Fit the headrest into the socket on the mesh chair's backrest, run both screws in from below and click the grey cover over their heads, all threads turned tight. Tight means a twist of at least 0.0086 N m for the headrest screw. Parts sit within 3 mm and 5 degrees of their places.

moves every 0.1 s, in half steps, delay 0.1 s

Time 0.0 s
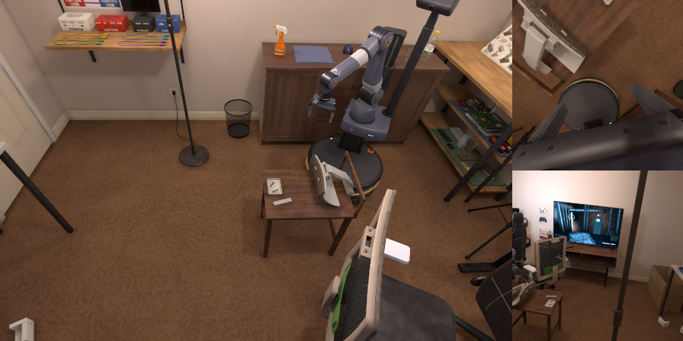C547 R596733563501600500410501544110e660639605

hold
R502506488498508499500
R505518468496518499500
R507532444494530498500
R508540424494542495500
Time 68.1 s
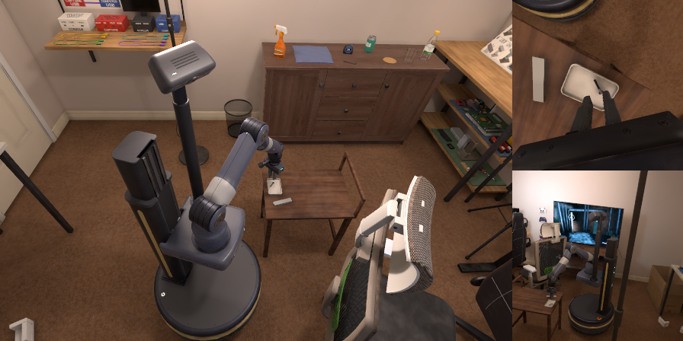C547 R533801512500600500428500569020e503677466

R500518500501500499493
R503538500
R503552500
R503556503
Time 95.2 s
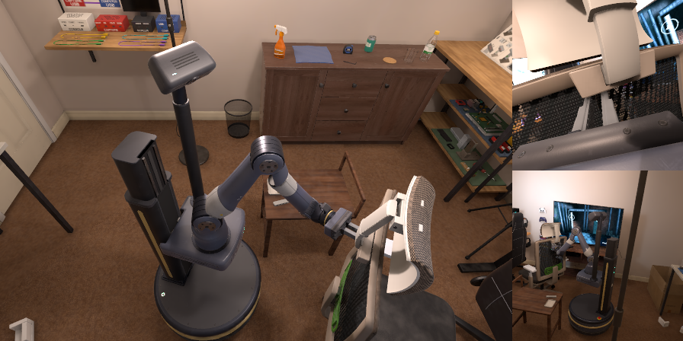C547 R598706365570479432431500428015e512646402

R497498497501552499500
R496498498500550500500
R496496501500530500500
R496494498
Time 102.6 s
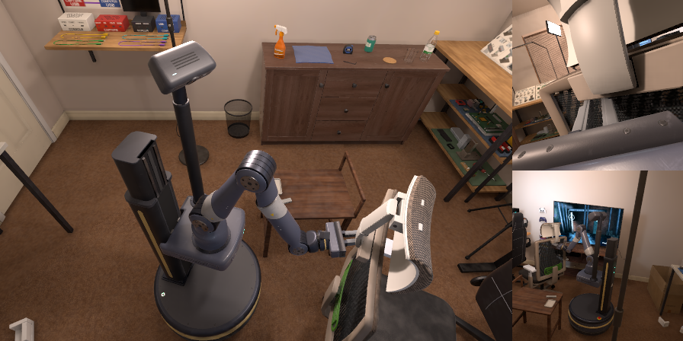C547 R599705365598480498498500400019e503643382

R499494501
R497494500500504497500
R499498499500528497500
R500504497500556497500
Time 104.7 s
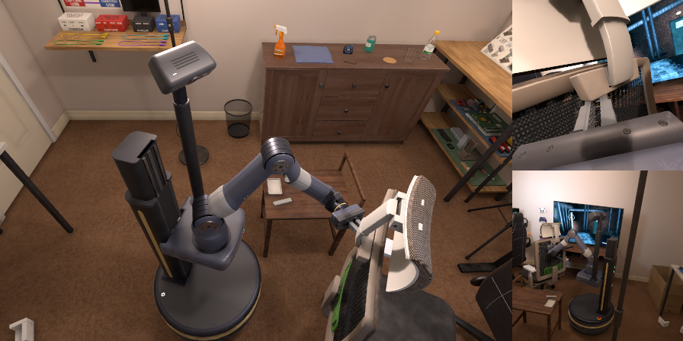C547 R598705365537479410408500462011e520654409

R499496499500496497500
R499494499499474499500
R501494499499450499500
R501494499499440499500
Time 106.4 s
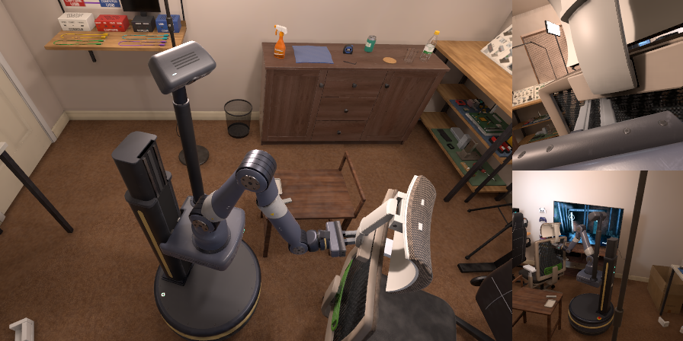C547 R599705366598480498498500400011e503643382

hold
hold
R499496499
R499506499499508499500
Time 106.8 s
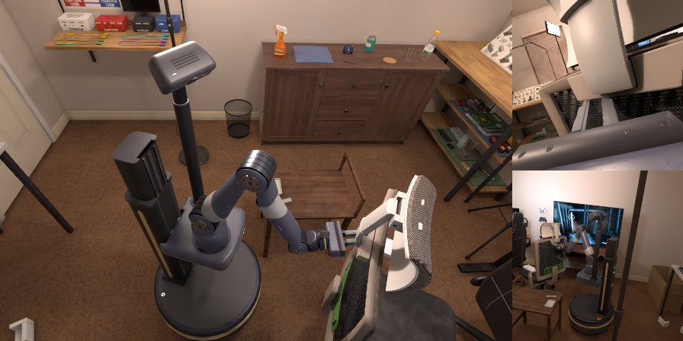C547 R599705366598479497497500400016e503643382

R498516494499518499500
R491520478501538499500
R481514458501556499500
R470506441500566500500
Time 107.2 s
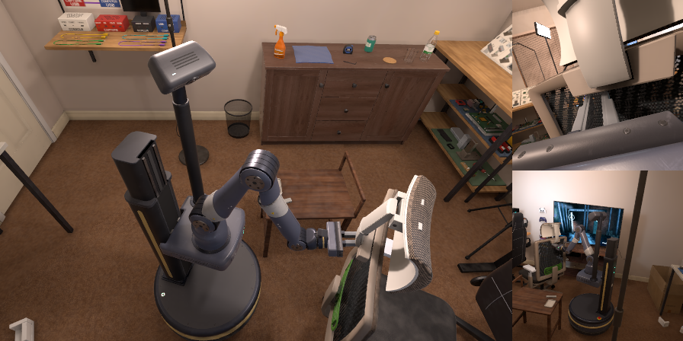C547 R598707364596478483482500402016e506644385

R463502428501572502500
R466498434503568500500
R473496449503556500500
R483492472500538500500
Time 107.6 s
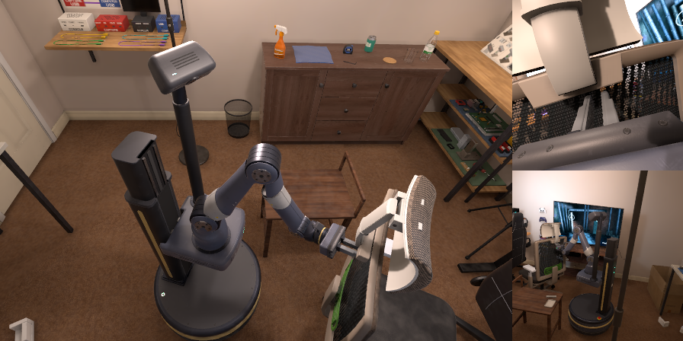C547 R592708350576478439437500422016e509645392

R492486491500520500500
R499484499
R499486499
R499490499
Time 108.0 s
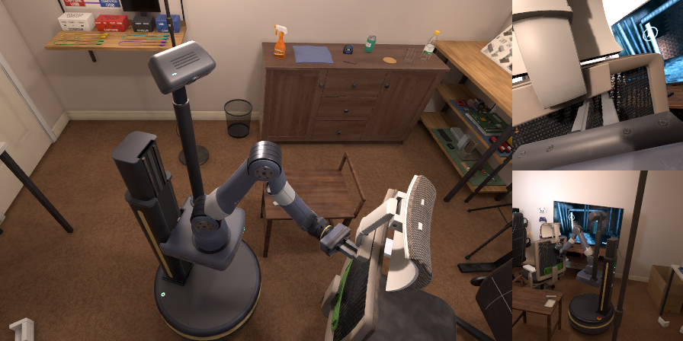C547 R590705347564479426424500435016e510645394

hold
hold
R497494500499500498484
hold
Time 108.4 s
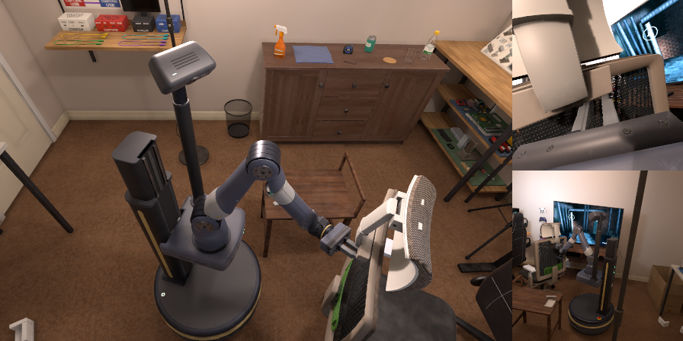C547 R590705347564479426424501435016e509645394

hold
hold
R496492498499496499500
R499492499499476499500
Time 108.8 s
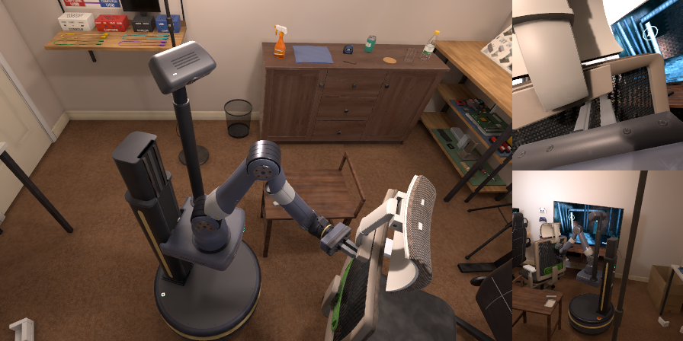C547 R590705347564479426424501435011e509645395

R500492500496454498500
R500492503497442497500
R500494503500440497500
R500494503499438499500
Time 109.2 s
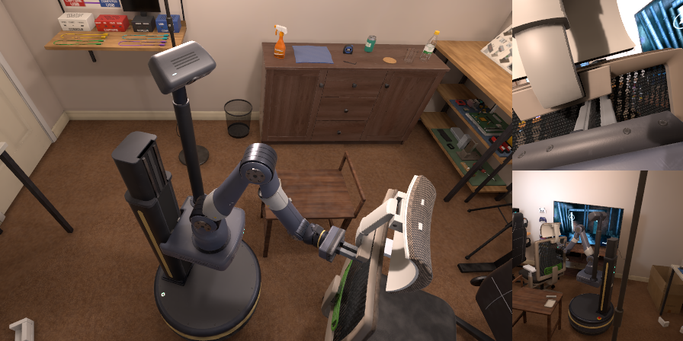C547 R591705347583479448446500416011e504642388

R499494501499438499500
R499494501499440499500
R497494503500442500500
R497494503500440500500
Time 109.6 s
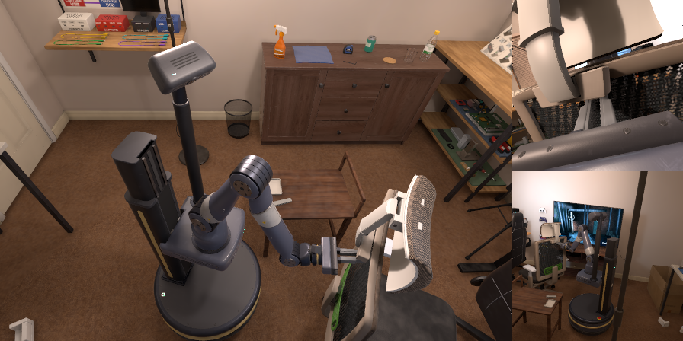C547 R591705348597479490490499401011e499643375

R497496503500444497500
R497496500500466497500
hold
hold
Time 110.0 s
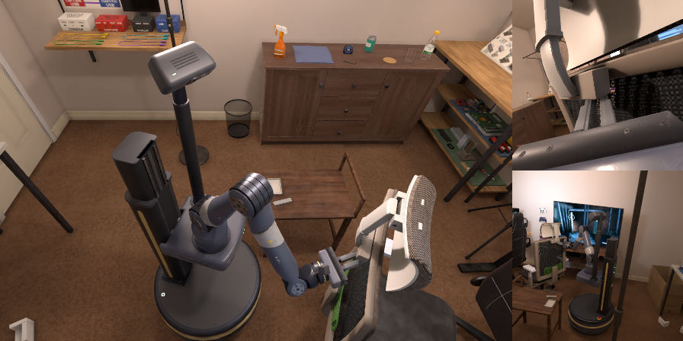C547 R590705349594479527528499404011e499647364

hold
R499496498500500500510
R499496498500500500504
hold
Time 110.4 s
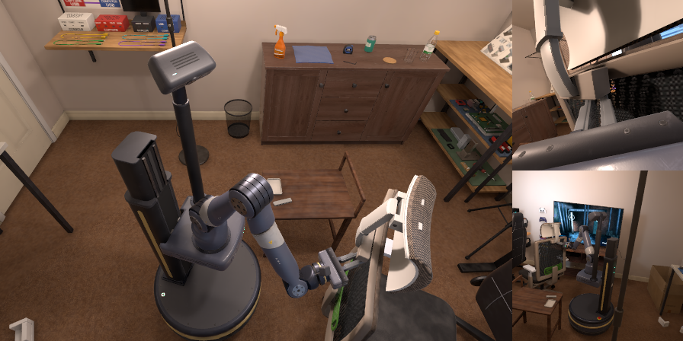C547 R590705349594479528528500404016e499647364

hold
R497502503
R496510504
R484520512
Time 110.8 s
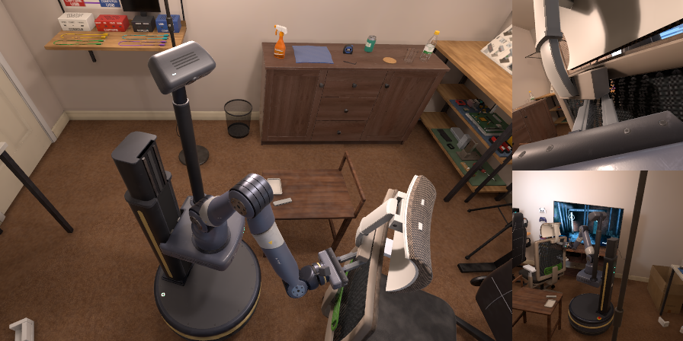C547 R590705348594479527528499404015e499647364

R463528527499498499500
R459538550504502504500
R473550572512510519500
R497560591518518535500
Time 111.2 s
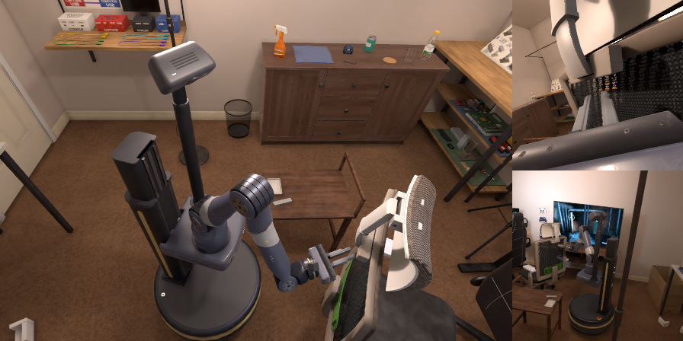C547 R584713356595481525526503404015e500647364

R522566603523524547500
R523574608525528555540
R502582608526528560540
R475588602529526563540
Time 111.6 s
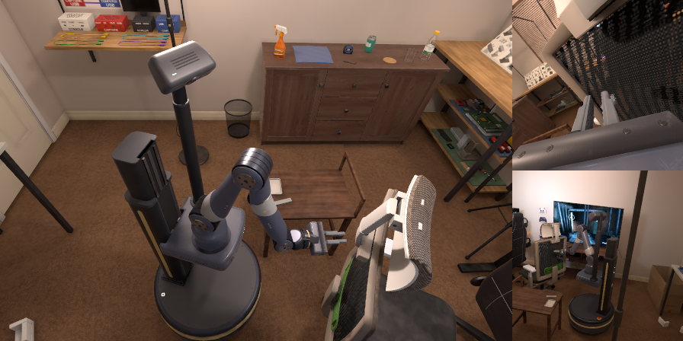C547 R587728379599515506503525403021e500641383

R451594599533522564540
R432596592534522563540
R418598583534522566540
R414600584535522567540
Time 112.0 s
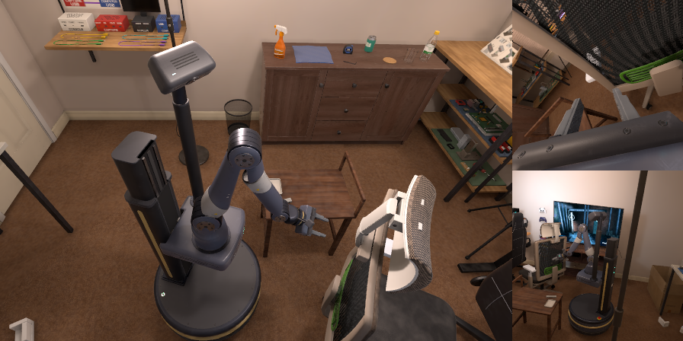C547 R575749401581558499469541414057e495637399

R419598587537522566540
R427594599538520565540
R436588609540518563500
R444580618539516562500
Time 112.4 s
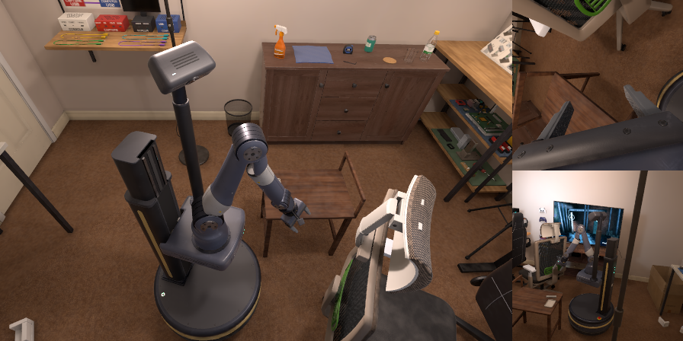C547 R558770421545589510437540434093e498639407

R454572626539514559500
R462566632542514556500
R472562634542514554500
R480560632543514552500
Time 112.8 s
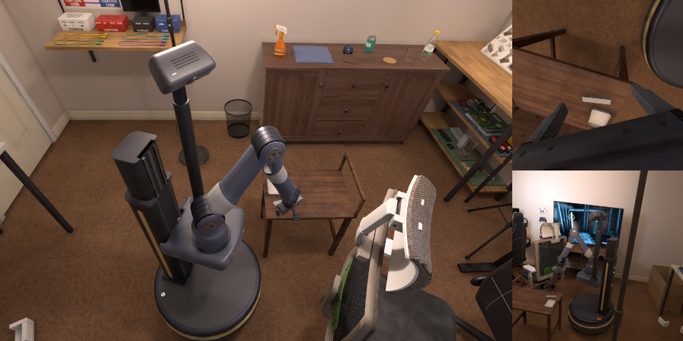C547 R548786450506593535416524452110e513650418

R490560631545516551500
R500554618543518545500
R505544594537516536500
R506530558528512523500
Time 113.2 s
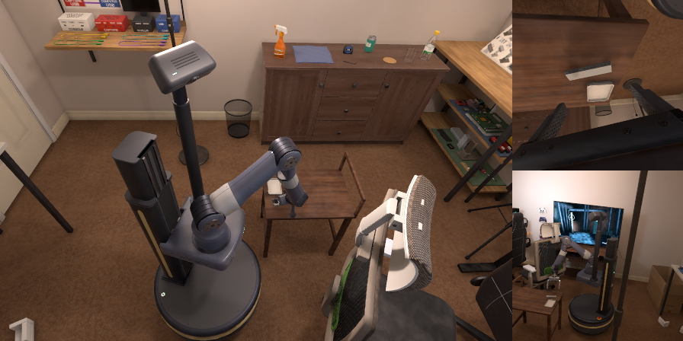C547 R545798478481576563406503467110e530671429

R506514522
R506504500
hold
R502500496500500500500
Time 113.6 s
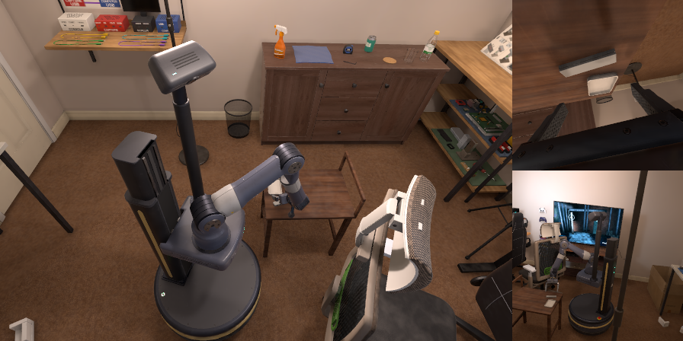C547 R546801483478568570404500471110e534680432

hold
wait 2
R499500499
R500502500
hold
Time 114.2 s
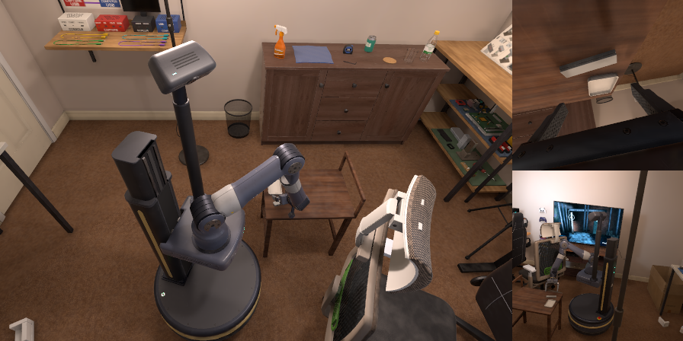C547 R546801483478568570404500471110e535680431

hold
hold
R499516499507500502500
R499536499514500504500
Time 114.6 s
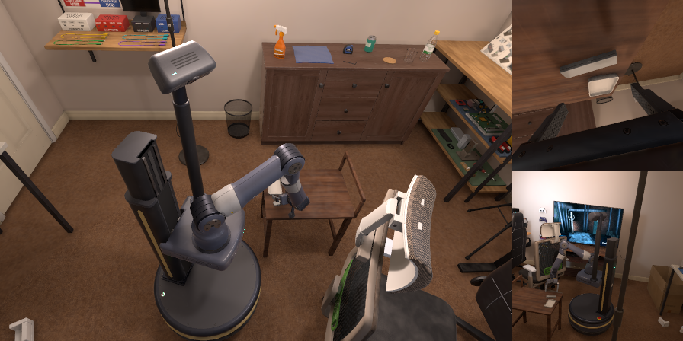C547 R547802483478568570404500471110e535681431

R500546500517500504500
R500546500517500504500
R500540500
R500528500504500502500
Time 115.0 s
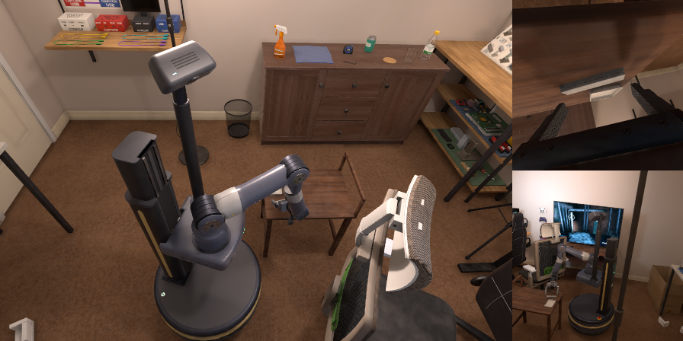C547 R547812483476558578404500471110e541694430

R497520500
R499516499
hold
R500502500
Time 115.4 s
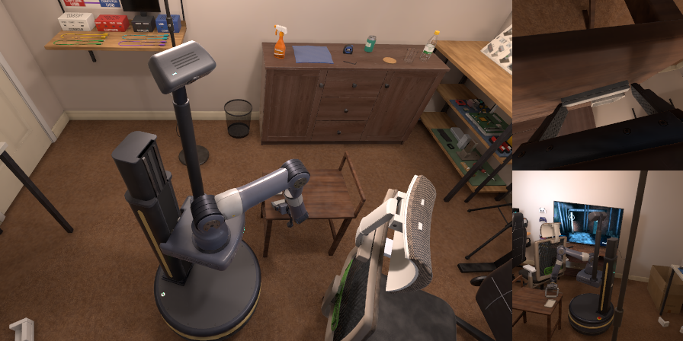C547 R546817483476558578404499470110e543700430

R500498500
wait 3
R499498499501500499460
R499498499501500499460
R499498499500500500460
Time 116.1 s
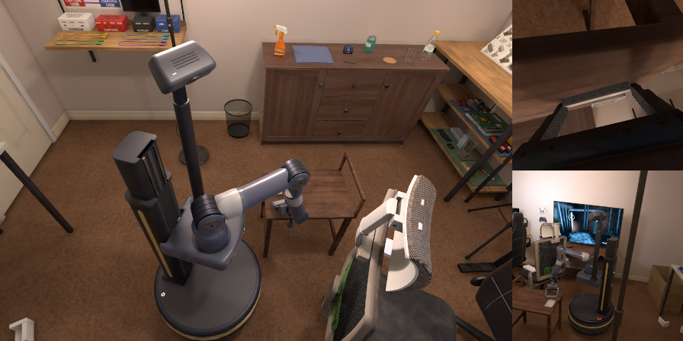C547 R547816483476557578404500471106e543700430

R500498500500500500490
R500498500500500500490
R499500499500500500490
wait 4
R500468500
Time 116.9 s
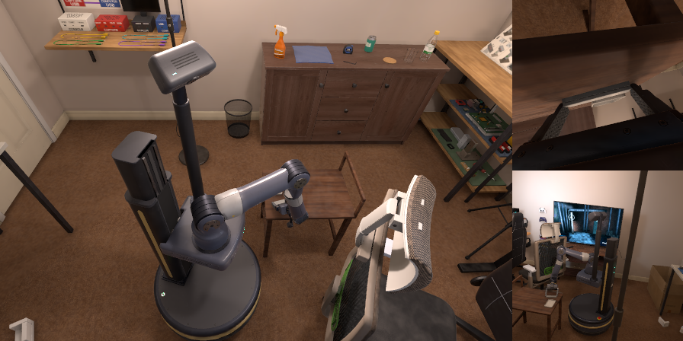C547 R547817483476557578404500471105e543700430

R500436497499500499500
R491416481489498491500
R483410456480494480500
R487428418462494466500
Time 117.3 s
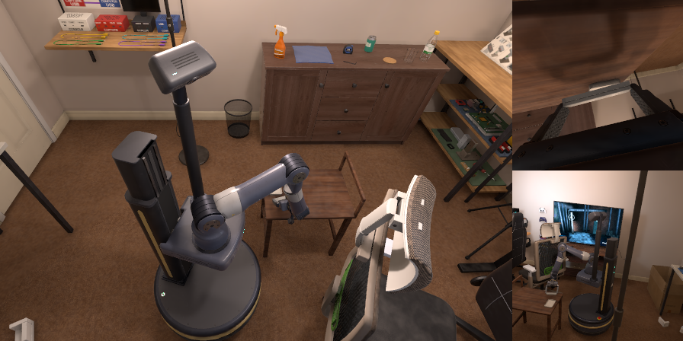C547 R546805482477561576405502470105e539687429

R497454385448496456500
R510468366439498449500
R520472360438498448500
R530468359440498447500
